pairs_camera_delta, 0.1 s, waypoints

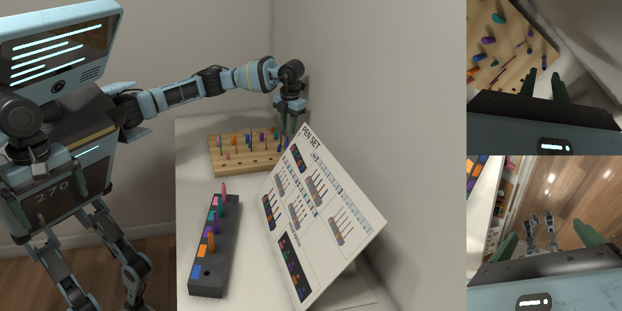R -368 104 648, 4 84 54, -62 45 -65, 110. L 198 -97 1126, 4 84 54, 64 39 -66, 30. Base. Camera 1489, -4 -84 -54

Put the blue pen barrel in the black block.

L: position x=+0 y=+3 z=+2 rotation rx=-0.1 ry=-0.7 rz=-0.5 | base forward=+0 left=+0 turn_left=+0.0
